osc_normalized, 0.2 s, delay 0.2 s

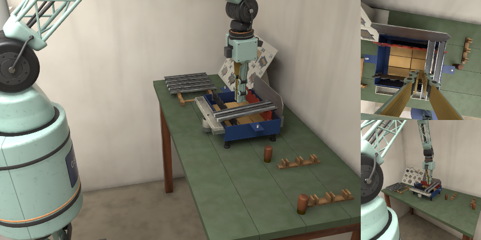R 770 241 180, 4 1 -100, 5 -100 0, 11. Base. Camera 338 -987 795, 13 86 -49, 99 -17 -3

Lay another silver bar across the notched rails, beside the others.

[-0.071, 0.296, -0.019, 0.006, 0.017, -0.001, 0.88, 0.000, 0.000, 0.000]
